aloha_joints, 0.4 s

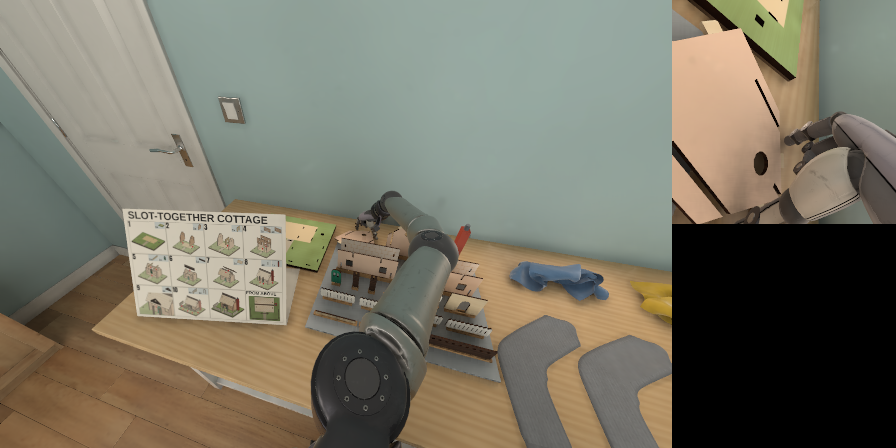R joints 94 116 68 51 -58 -47 -51, 131 -736 18, -11 -5 -99, 88 -47 -7, 55, tips 13 -7 104, 13 85 105, 5 37 63, -9 34 55. Torso joints 719. Base. Head -75 40. Camera 72 -85 602, 20 -74 -64, -96 -27 0
[1.637, 2.032, 1.194, 0.898, -1.013, -0.827, -0.888, 0.69, 0.013, -0.007, 0.104, 0.013, 0.085, 0.105, 0.005, 0.037, 0.063, -0.009, 0.034, 0.055, 0.719, 0.000, 0.000, 0.000, -1.301, 0.698]

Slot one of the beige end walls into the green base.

[1.701, 2.035, 1.174, 0.890, -1.063, -0.837, -0.880, 0.69, 0.013, -0.007, 0.105, 0.013, 0.085, 0.105, 0.005, 0.037, 0.063, -0.009, 0.034, 0.054, 0.720, 0.000, 0.000, 0.000, -1.299, 0.699]
